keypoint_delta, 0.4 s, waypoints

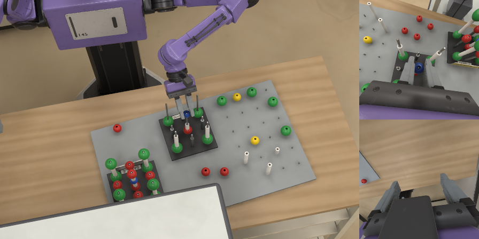R -663 1453 745, 0 100 0, -99 0 -12, 94. L -40 1573 852, 19 74 -64, -96 0 -29, 23. Base. Camera 2542, -4 88 47, 100 4 0

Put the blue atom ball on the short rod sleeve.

R500500500 L500559500507500502491500497 B500500500
